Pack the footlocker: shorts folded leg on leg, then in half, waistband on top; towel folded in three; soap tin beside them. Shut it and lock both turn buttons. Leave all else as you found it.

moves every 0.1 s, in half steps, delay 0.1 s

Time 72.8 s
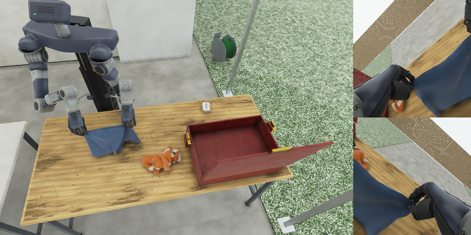C553 R374756419506600495523493403000t520545621i523560626m505557625r488552622l473554610e302753463 L434756430501600493491507599000t514443616i524438626m504449622r487448622l472446609e420773497

R494462502497500500500 L494462500497500500500
R493462501497500500500 L494462500497500500500
R491462502497502500500 L492462499497502500500e547476487
R487462503496504498500 L487462498496504501500e552472493
R483460501496506498500 L483462496496506501500e553468492
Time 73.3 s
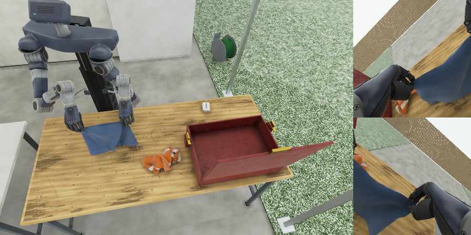C553 R373746418507599492522491403000t520545621i523560626m505557625r488552622l473554610e304748460 L433746429501600491492510599000t514443616i524438626m504449622r487448622l472446609e432768491

R476460499496506501500t501532480 L478460492496506501500e553464489
R470460499496506501500 L473458489494506500500e552460485
R467460499496506498500 L468460487494506500500e551456480
R462460498496506498500 L464460486496506501500e550452476
R459460498496506501500 L463458484496506501500e548446473
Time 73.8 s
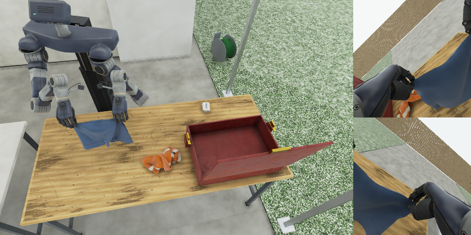C553 R367737418507599488517487402000t520545621i523561626m505557625r488552622l473554610e304744456 L427737426501599487497513599000t514443617i524438626m504449622r487448622l472446609e447758488

R459460498496504501500 L460460484496506501500e548440476
R456462498496504498500 L457462484496506501500e547434478
R453464497496506498500 L456464482496506501500e544428478
R453464497496506501500e477482488 L455464483494506500500e539426478
R453466497496506501500e463472484 L456466485494506500500e529430476
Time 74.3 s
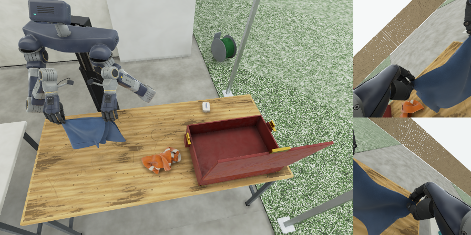C553 R355726416507598484512483402000t520545621i523561626m505557625r488552622l473554610e299741453 L415726420499599483502517599000t514443617i524438626m504449622r487448622l472446609e460740481

R455468499496506498500e445462478 L456470485496506501500e519434473
R455474499496506498500e440460482 L456474485496506501500e517438473
R456476498497506500500e446466488 L457474486496506501500e512442474
R459478498497506500500e452468493 L458476488496506501500e501454467
R460478499e455472496 L461478488
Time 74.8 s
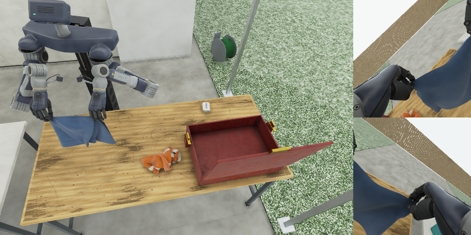C553 R343719415506598480506479402000t520545621i523561626m505557625r488552622l473554610e286732449 L403719415499598480508520598000t514443617i524438626m504449622r487448622l472446609e466722473

R459480498498504501500e456476498 L461480488498504501500
R457480499500506500500e460478499 L458480488497506500500
R457482499499506498500e461482504 L457480489497506500500
R457480499497504500500e463484505 L457480489498504501500
R456482500498504501500e465486506 L457482489498504501500
